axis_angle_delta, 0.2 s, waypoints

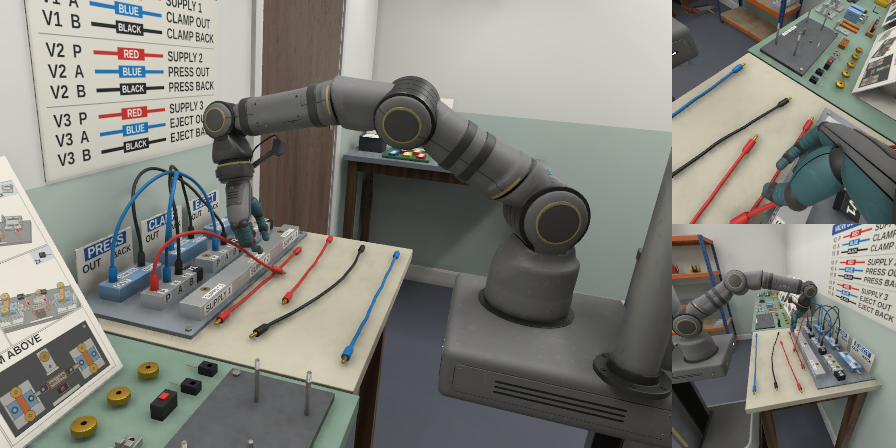R 512 44 92, -32 -43 -85, -6 90 -43, 10, tips 13 23 105, 13 55 105, 6 37 62. Base. Camera 173 791 402, 25 -92 -31, -96 -29 7

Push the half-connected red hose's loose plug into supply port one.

position: 1.3 -1.0 -2.6; rotation: -0.01 0.96 0.27 2.8; gripper: 1.0; thumb: 0.0 0.0 0.0; index: 0.0 0.0 0.0; middle: 0.0 0.0 -0.1
base: 0.0 0.0 0.0
